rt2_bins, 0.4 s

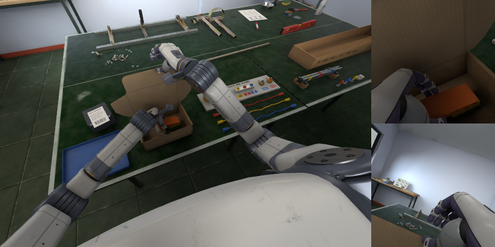R 625 -114 1099, 64 40 -66, 71 2 71, 25, tips 15 26 124, 21 67 126, 4 67 125, -12 68 122, -27 70 109. L 550 -82 830, 0 -34 -94, -100 -3 1, 40, tips 16 -19 124, 23 -75 125, 6 -74 125, -10 -43 56, -22 -42 51. Base. Camera 117 -27 1424, 53 -22 -82, -38 -93 0

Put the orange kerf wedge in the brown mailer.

0 128 128 128 128 128 128 187 128 128 128 128 128 128 128 128 128 128 128 128 128 128 128 128 128 125 128 128 128 127 128 136 129 128 123 128 128 122 129 128 128 128 128 128 128 128 128 128
